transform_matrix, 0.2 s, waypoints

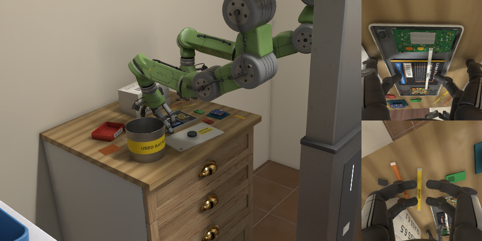R 556 -45 932, 3 6 -100, -94 35 0, 15, tips 19 -15 131, 18 15 131, -18 15 131, -18 -16 131. L 519 151 909, -1 -26 -96, 99 -13 2, 126, tips 19 90 138, 18 -90 139, -18 -49 142, -18 35 144. Base. Camera -632 1231 1628, 63 -65 -41, -74 -67 -6
right matrix: -0.347 -0.938 0.026 0.556 -0.936 0.348 0.061 -0.045 -0.067 -0.003 -0.998 0.932; gripper: 0.015; thumb: 0.019 -0.015 0.131; index: 0.018 0.015 0.131; middle: -0.018 0.015 0.131; ring: -0.018 -0.016 0.131
left matrix: 0.133 0.991 -0.013 0.519 0.955 -0.132 -0.264 0.151 -0.263 0.023 -0.964 0.909; gripper: 0.126; thumb: 0.019 0.090 0.138; index: 0.018 -0.090 0.139; middle: -0.018 -0.049 0.142; ring: -0.018 0.035 0.144
base: 0.000 0.000 0.000

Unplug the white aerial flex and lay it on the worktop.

right matrix: -0.346 -0.938 0.023 0.557 -0.936 0.347 0.061 -0.044 -0.065 0.000 -0.998 0.931; gripper: 0.014
left matrix: 0.133 0.991 -0.026 0.514 0.958 -0.135 -0.252 0.152 -0.253 0.009 -0.967 0.896; middle: -0.018 -0.059 0.142; ring: -0.018 0.040 0.146
